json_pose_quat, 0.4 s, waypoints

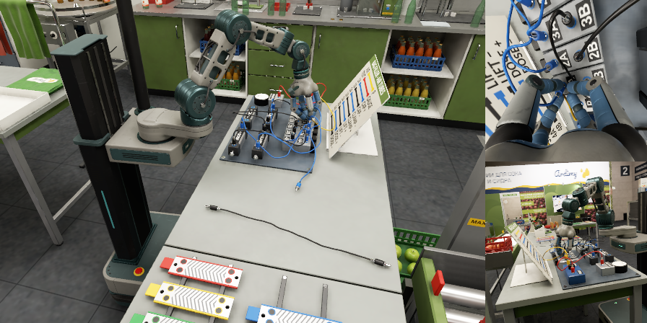R 621 206 928, 23 -11 -97, -32 93 -18, 17, tips 0 -21 158, 15 0 156, 0 15 156, -19 0 158. Base. Camera 563 -1046 1584, -13 80 -59, 99 16 -1
{"arm": {"position": [0.621, 0.206, 0.928], "rotation": [0.107, -0.171, 0.977, -0.074], "gripper": 0.017, "thumb": [0.000, -0.021, 0.158], "index": [0.015, 0.000, 0.156], "middle": [0.000, 0.015, 0.156], "ring": [-0.019, 0.000, 0.158]}, "base": [0.000, 0.000, 0.000]}

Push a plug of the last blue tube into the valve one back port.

{"arm": {"position": [0.621, 0.206, 0.924], "gripper": 0.000, "thumb": [0.000, 0.002, 0.145], "index": [-0.012, 0.000, 0.138], "middle": [0.000, -0.012, 0.138], "ring": [0.013, 0.000, 0.137]}}
